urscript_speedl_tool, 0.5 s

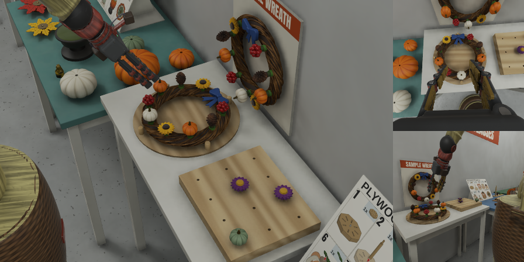R -175 968 1254, 51 83 22, 40 0 -92, 60. Base. Camera 1151, -2 69 72, 100 3 0

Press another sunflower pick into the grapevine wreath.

speedl(in_tool([-0.024, 0.012, -0.032, 0.03, -0.01, -0.05]), a=5)
rq_move(25)
set_base([0.000, 0.000, 0.000])
